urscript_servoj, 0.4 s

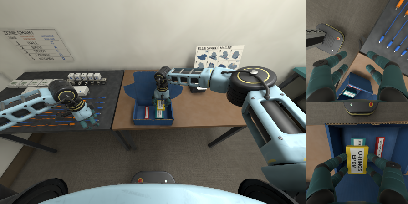R joints 92 13 -112 72 -81 71 146, 528 -48 950, 0 -1 -100, 0 100 -1, 44, tips 19 -29 131, 19 31 131, -19 30 131, -19 -30 131. L joints 71 81 -80 125 -98 84 74, 378 318 992, -1 0 -100, 87 50 0, 45, tips 19 30 131, 19 -31 131, -19 -31 131, -19 31 131. Torso joints 779. Base. Head 0 52. Camera 130 3 1472, 62 0 -79, 0 -100 0
servoj([1.6087, 0.2328, -1.9464, 1.2540, -1.4196, 1.2383, 2.5558]) # right
rq_move(155) # right
set_thumb([0.019, -0.029, 0.131]) # right
set_index([0.019, 0.031, 0.131]) # right
set_middle([-0.019, 0.030, 0.131]) # right
set_ring([-0.019, -0.030, 0.131]) # right
servoj([1.2394, 1.4171, -1.4027, 2.1738, -1.7046, 1.4730, 1.2832]) # left
rq_move(152) # left
set_thumb([0.019, 0.030, 0.131]) # left
set_index([0.019, -0.031, 0.131]) # left
set_middle([-0.019, -0.031, 0.131]) # left
set_ring([-0.019, 0.031, 0.131]) # left
set_torso([0.779])
set_base([0.000, 0.000, 0.0000])
set_head([0.0019, 0.9017])

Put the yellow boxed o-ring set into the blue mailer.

servoj([1.6063, 0.2183, -1.9400, 1.2431, -1.4148, 1.2393, 2.5675]) # right
rq_move(188) # right
set_thumb([0.019, -0.017, 0.128]) # right
set_index([0.019, 0.011, 0.126]) # right
set_middle([-0.019, 0.011, 0.126]) # right
set_ring([-0.019, -0.010, 0.126]) # right
servoj([1.2392, 1.4178, -1.4027, 2.1734, -1.7037, 1.4717, 1.2822]) # left
